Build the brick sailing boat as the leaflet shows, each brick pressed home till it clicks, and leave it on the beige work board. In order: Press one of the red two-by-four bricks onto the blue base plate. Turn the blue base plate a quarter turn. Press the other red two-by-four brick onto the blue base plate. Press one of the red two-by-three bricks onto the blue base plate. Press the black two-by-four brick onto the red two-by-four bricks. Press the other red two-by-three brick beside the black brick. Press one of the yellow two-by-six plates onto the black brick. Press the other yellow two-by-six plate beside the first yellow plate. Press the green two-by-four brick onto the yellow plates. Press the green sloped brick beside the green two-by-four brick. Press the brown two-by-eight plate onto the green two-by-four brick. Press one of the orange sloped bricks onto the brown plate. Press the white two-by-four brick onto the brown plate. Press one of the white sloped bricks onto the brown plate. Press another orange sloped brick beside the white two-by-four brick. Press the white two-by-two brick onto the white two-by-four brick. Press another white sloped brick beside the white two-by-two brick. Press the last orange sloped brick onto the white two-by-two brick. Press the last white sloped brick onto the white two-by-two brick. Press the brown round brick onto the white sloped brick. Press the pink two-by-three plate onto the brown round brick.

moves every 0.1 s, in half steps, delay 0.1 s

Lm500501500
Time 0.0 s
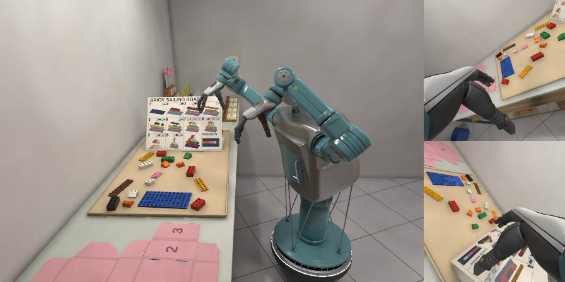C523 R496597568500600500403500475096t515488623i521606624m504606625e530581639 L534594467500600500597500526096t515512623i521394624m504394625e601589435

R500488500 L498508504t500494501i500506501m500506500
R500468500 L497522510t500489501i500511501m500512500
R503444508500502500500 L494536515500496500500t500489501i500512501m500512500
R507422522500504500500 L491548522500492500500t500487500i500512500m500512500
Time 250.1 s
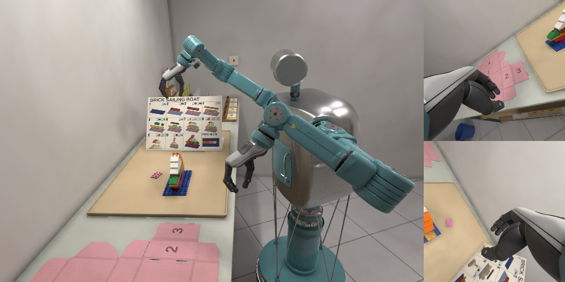C523 R455569543498599517402501483044t515517624i521576625m504576625e512555595 L517608411500600500595500531016t515469624i521438625m504437626e593589377

R494500610497496500500e523524579
R494500610497494500500e525528574
R494500610496496498500e527528568
R494500610498496497500e530522558
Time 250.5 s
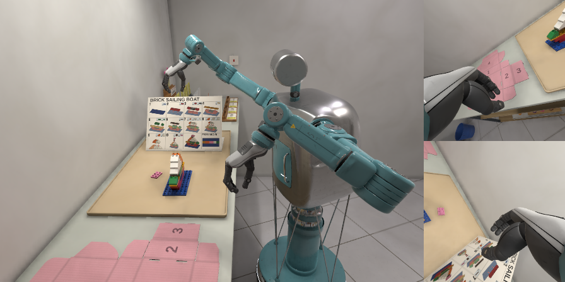C523 R453569567498599514402500479044t515517624i521576625m504576625e518561611 L517607411500600500595500531016t515469624i521438625m504437626e593589377

R494500610499496498500
R494500610497496500500
R494500610497496500500
R495500612497496500500
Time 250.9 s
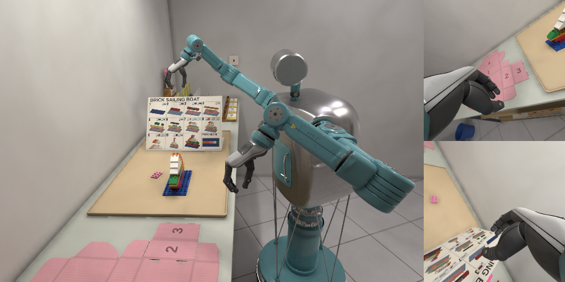C523 R452569591498599512403501476044t515517624i521576625m504576625e524566621 L517608411500600500595500531016t515469624i521438625m504437626e593589377

R494500610497496500500
R494500610497494500500
R494502610497494500500e514498512
R494508610497496500500e510494507
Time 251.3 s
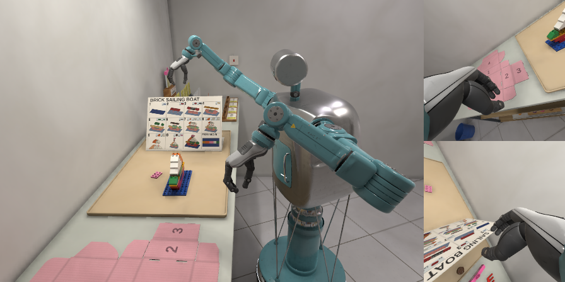C523 R451569615498600508404500472044t515517624i521576625m504576625e527568625 L517608411500600500595500531016t515469624i521438625m504437626e593589377

R496528599499496498500
R497556585499496498500
R498582562497496500500
R498598534497496500500
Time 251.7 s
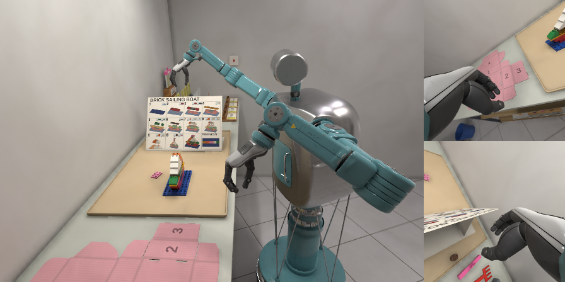C523 R451580634499600506405501469044t515517624i521576625m504576625e530573629 L517608411500600500595500531016t515469624i521438625m504437626e593589377

R500606513497494500500
R500608503497494500500
R500610500496496498500
R500612500496496498500
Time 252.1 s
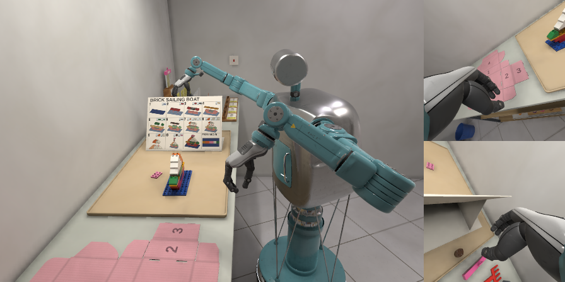C523 R451603635499600504406501465044t515517624i521576625m504576625e536585637 L517608411500600500595500531016t515469624i521438625m504437626e593589377

R500610500497496500500
R501610502497496500500
R501604502496496498500
R500594500496496498500
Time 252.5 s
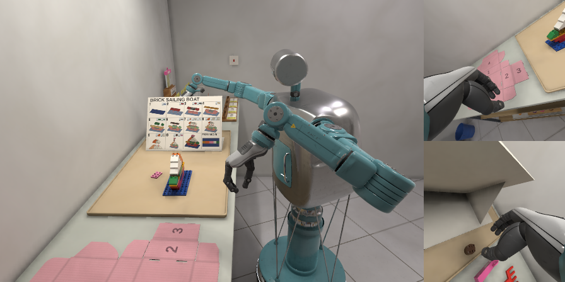C523 R451627635500600502407501463044t515517624i521576625m504576625e542592640 L517608411500600500595500531016t515469624i521438625m504437626e593589377

R500576500497496500500
R500556500
R500532500498498501500
R500512500
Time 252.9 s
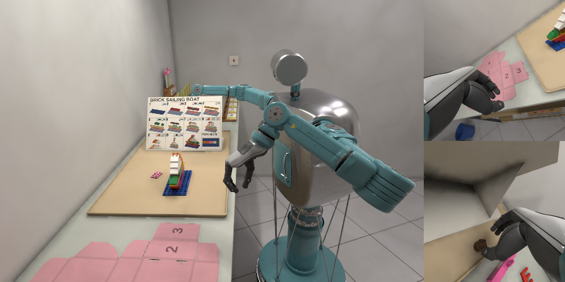C523 R451640635500600500408500460044t515517624i521576625m504576625e542594640 L517608411500600500595500531016t515469624i521438625m504437626e593589377

hold
R500500500
hold
R500512500
R501532502
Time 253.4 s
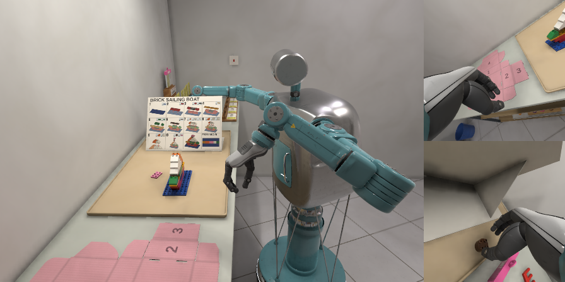C523 R451641635500600500408500460044t515517624i521576625m504576625e543595640 L517608411500600500595500531016t515469624i521438625m504437626e593589377

R501542502
R500540500
R500534500t500506500i500496501m500495500
R500526500
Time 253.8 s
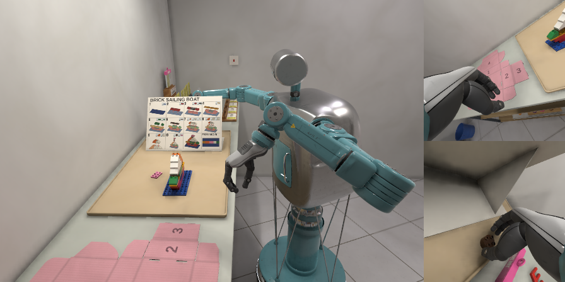C523 R451649635500600500408500460043t515518624i521576625m504575625e543596640 L517608411500600500595500531016t515469624i521438625m504437626e593589377

R500514500i500495500m500495500
R500506500t500505500i500494500m500495500
Rt500504500i500494500m500495500
Rt500504500i500495500m500495500
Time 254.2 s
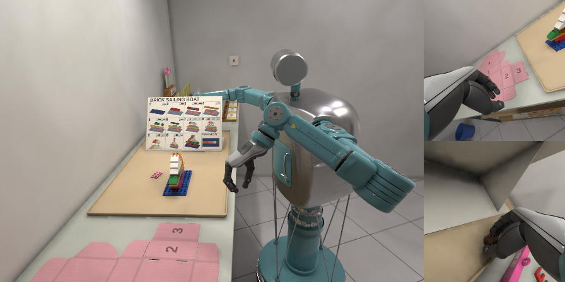C523 R451651635500600500408500460029t515525625i521569626m504569625e542597640 L517608411500600500595500531016t515469624i521438625m504437626e593589377

Rt500505500i500494500m500495500
Rt500502499i500497499m500499499
Rt500508498i500495499m500498499
Rt501514496i500492497m500497498
R500488500
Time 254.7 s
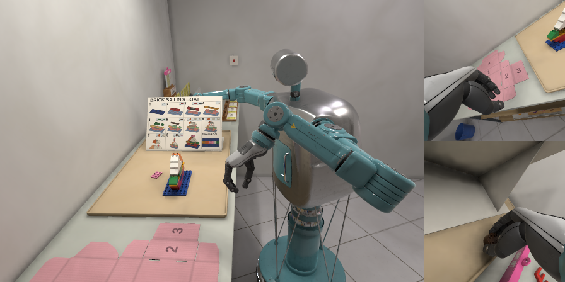C523 R451651635500600500408500460026t515526624i521566626m504567625e542597640 L517608411500600500595500531016t515469624i521438625m504437626e593589377

R500464500500496500500t501510498i500494498
R500436500500490500500e494482499
R499412498500484500500
R499396498500480500500
